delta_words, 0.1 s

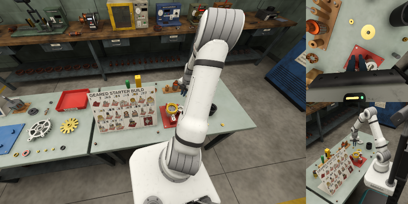R 225 638 555, 0 100 0, 66 0 -75, 10. Base. Head -15 53. Camera 782, 0 80 60, 100 0 0

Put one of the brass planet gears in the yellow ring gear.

R right 38 down 29 away 43 ccw 2 B500500500 E500500
